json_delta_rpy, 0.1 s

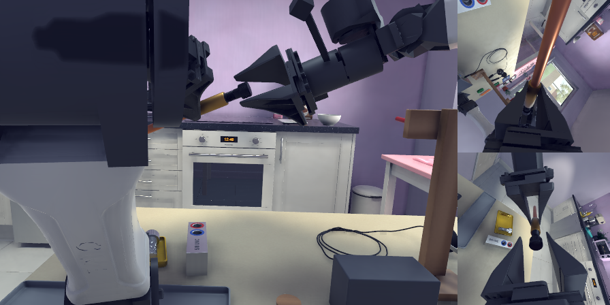R 292 177 296, 24 89 -40, 58 20 79, 46. L 321 259 258, 64 -64 -41, 64 16 75, 21. Camera -198 197 288, 98 0 -19, 1 -100 3

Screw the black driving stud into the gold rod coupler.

{"right": {"position": {"x": -0.6, "y": -3.4, "z": -4.6}, "rotation": {"roll": -1.7, "pitch": -5.2, "yaw": 2.7}}, "left": {"grip": 0.15}}
